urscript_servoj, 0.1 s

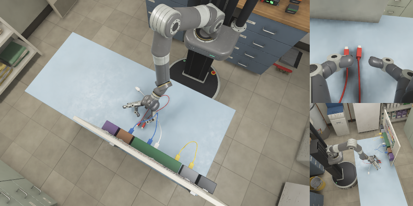R joints 24 50 11 125 20 -57 85, 667 -144 51, 79 -20 -58, -16 -98 13, 29, tips 0 -27 158, 30 125 157, 0 25 160, -30 125 157. Torso joints 789. Base. Camera 822 112 1162, -25 -19 -95, -46 88 -6
servoj([0.4104, 0.8677, 0.1950, 2.1804, 0.3439, -0.9887, 1.4853])
rq_move(206)
set_thumb([0.000, -0.027, 0.158])
set_index([0.030, 0.125, 0.157])
set_middle([0.000, 0.025, 0.160])
set_ring([-0.030, 0.125, 0.157])
set_torso([0.789])
set_base([0.000, 0.000, 0.0000])

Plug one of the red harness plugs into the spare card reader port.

servoj([0.4107, 0.8725, 0.1940, 2.1762, 0.3415, -0.9885, 1.4836])
set_thumb([0.000, -0.028, 0.158])
set_middle([0.000, 0.024, 0.160])
set_ring([-0.030, 0.124, 0.158])
set_base([0.000, 0.000, -0.0001])
